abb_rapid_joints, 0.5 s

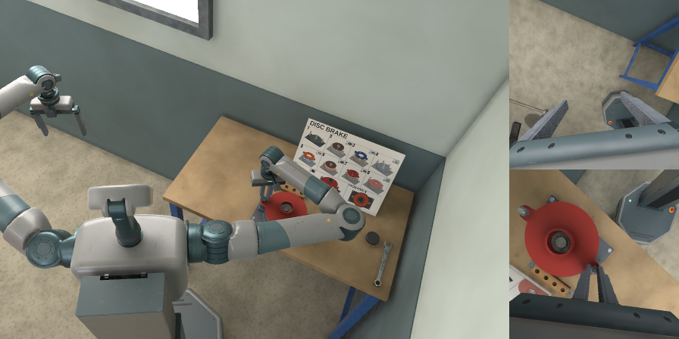R joints 67 87 -62 134 -88 94 -136, 382 -444 100, 0 0 -100, -5 100 0, 16. L joints 118 50 -102 97 -71 97 -133, 595 324 269, 0 0 -100, 0 -100 0, 128. Torso joints 668. Base. Camera -464 -218 1442, 59 -12 -80, -8 -99 8
T_ROB_R: MoveAbsJ [66.7,86.7,-62.5,133.9,-88.2,94.0,-135.9], vmax, fine, tool0;
T_ROB_R: g_MoveTo 15.9;
T_ROB_L: MoveAbsJ [117.9,49.6,-102.4,97.0,-71.1,96.9,-133.3], vmax, fine, tool0;
T_ROB_L: g_MoveTo 128.0;
Set_torso [668.2];
Set_base [0.0,0.0,0.0];

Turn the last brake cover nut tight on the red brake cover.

T_ROB_R: MoveAbsJ [65.3,86.7,-61.2,133.7,-88.2,94.1,-83.5], vmax, fine, tool0;
T_ROB_R: g_MoveTo 7.8;
Set_base [0.0,-0.1,0.0];
